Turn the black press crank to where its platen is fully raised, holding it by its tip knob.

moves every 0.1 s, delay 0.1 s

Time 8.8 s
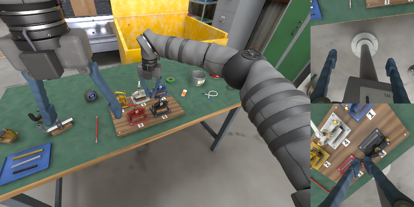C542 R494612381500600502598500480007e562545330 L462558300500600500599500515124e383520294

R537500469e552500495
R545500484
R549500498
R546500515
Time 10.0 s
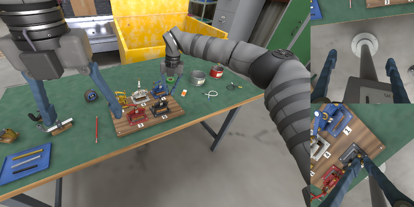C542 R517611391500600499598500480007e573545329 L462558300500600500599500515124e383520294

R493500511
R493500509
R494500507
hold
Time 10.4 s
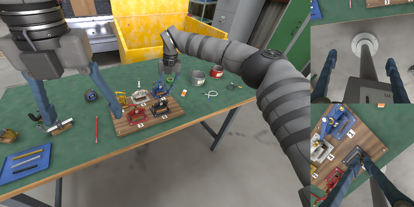C542 R515611394500600499598500479007e568545330 L462558300500600500599500515124e383520294

hold
hold
R496500506
hold
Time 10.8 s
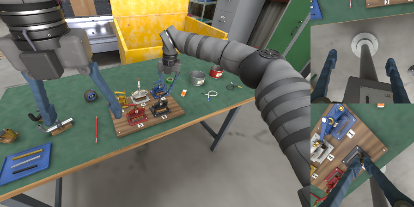C542 R515611394501600499598499479006e567545330 L462558300500600500599500515124e383520294

hold
R495500505501500501533
hold
hold
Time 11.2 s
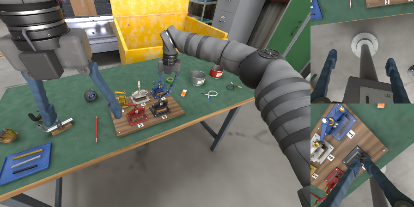C542 R515611394500600499598499479007e567545330 L462558300500600500599500515124e383520294

hold
R496501503501499500500
hold
R502500500
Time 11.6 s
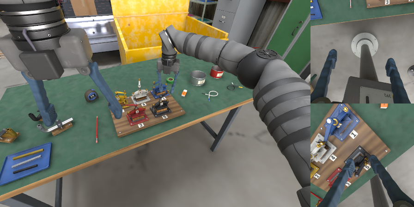C542 R514611395500600500598500480040e566545330 L462558300500600500599500515124e383520294

hold
R501494498 L500500500
R504485496
R505470493
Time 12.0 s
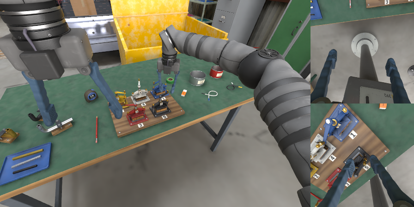C542 R515610395500600500598500480040e568544330 L462558300500600500599500515124e383520294

R505455491
R504445487499500500540
R505442482499500500540
R506448478499500500540e517471491
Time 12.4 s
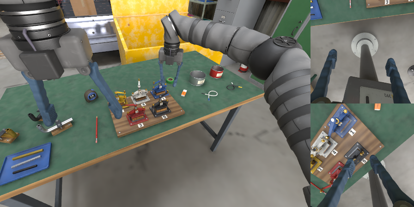C542 R516594391500600500598500480040e571534328 L462558300500600500599500515124e383520294

R507459477500500500540
R505473481500500500540
R503486488499500500540
R501495495499500500540
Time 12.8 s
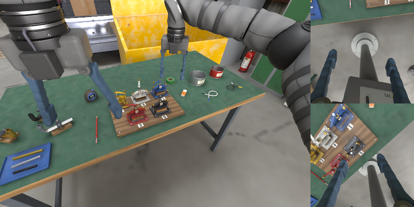C542 R518583384500600501598500480080e577528325 L462558300500600500599500515124e383520294

R500499499499500500540
R500500500500500500539
hold
hold
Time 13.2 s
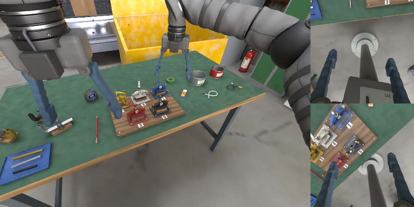C542 R518583384500600500598500480124e577528325 L462558300500600500599500515124e383520294

hold
hold
hold
hold
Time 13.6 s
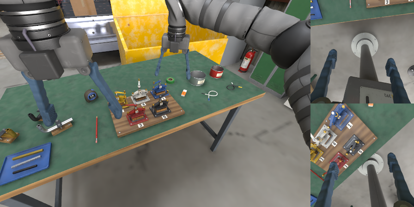C542 R518583384500600500598500480124e577528325 L462558300500600500599500515124e383520294

hold
hold
hold
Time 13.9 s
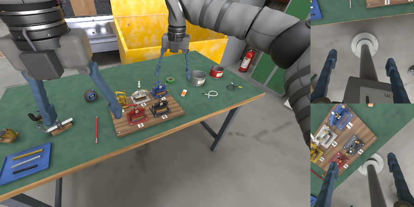C542 R518583384500600500598500480124e577528325 L462558300500600500599500515124e383520294

hold
hold
hold
hold
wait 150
done
